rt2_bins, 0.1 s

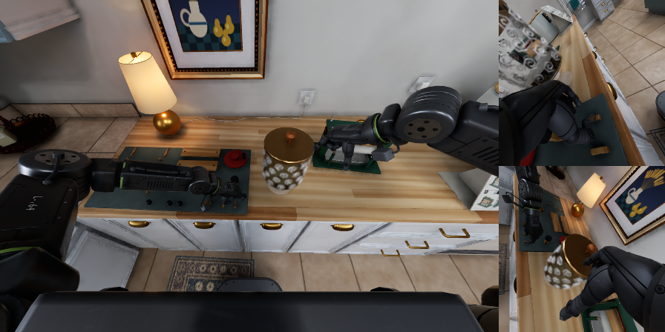R 426 -240 316, 0 1 -100, 76 65 1, 58, tips 13 -10 103, 13 85 105, 5 36 62, -9 34 55, -18 33 50. L 425 41 48, 0 0 -100, -24 97 0, 16, tips 14 -20 90, 14 -59 91, 5 -37 63, -9 -34 56, -17 -33 50. Base. Head 0 52. Camera 129 -30 660, 61 2 -79, 0 -100 -2

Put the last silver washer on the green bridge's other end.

0 128 128 128 128 128 128 70 128 128 128 128 128 128 128 128 128 128 128 128 128 128 128 129 128 124 128 128 128 205 128 128 128 128 128 128 128 128 128 128 128 128 128 128 128 128 128 128 128 128
